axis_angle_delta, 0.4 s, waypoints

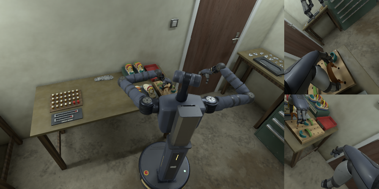R 461 -331 169, 0 0 -100, 82 57 0, 82, tips 15 -2 124, 24 95 125, 6 95 125, -10 41 66, -21 39 59. L 455 -4 68, 0 0 -100, -28 96 0, 66, tips 15 -6 124, 24 -87 125, 6 -87 125, -10 -41 61, -21 -39 55. Base. Camera -714 337 1143, 71 -7 -70, -6 -100 4

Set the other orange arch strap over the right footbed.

right position: 0.0 0.0 0.0; rotation: -0.09 -0.06 0.99 0.1; gripper: 8.2; thumb: 0.0 0.0 0.0; index: 0.0 0.0 0.0; middle: 0.0 0.0 0.0; ring: 0.0 0.0 0.0; little: 0.0 0.0 0.0
left position: 1.5 3.4 6.1; rotation: 0.54 0.70 -0.47 0.1; gripper: 5.1; thumb: 0.1 -1.2 0.0; index: -0.1 0.6 0.0; middle: 0.0 0.7 -0.1; ring: 0.0 -0.1 -0.4; little: 0.0 -0.1 -0.3
base: 0.0 0.0 0.0
